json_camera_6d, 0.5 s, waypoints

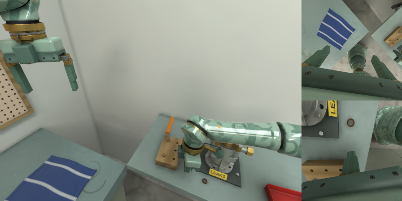R 140 262 544, 0 84 54, -13 54 -83, 0. L -269 -37 380, 0 84 54, 99 -6 9, 110. Base. Camera 1413, 0 -84 -54
{"right": {"position": [0.140, 0.262, 0.544], "rotation": [0.992, 0.067, -0.109, -0.128, 0.536, -0.835], "gripper": 0.000}, "left": {"position": [-0.269, -0.037, 0.380], "rotation": [-0.109, -0.532, 0.840, 0.994, -0.059, 0.092], "gripper": 0.110}, "base": [0.000, 0.000, 0.000]}

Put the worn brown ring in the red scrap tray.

{"right": {"position": [0.139, 0.251, 0.483], "rotation": [0.632, -0.418, 0.652, 0.775, 0.338, -0.534], "gripper": 0.034}, "left": {"position": [-0.269, -0.037, 0.380], "rotation": [-0.109, -0.534, 0.838, 0.994, -0.058, 0.092], "gripper": 0.110}, "base": [0.000, 0.000, 0.001]}
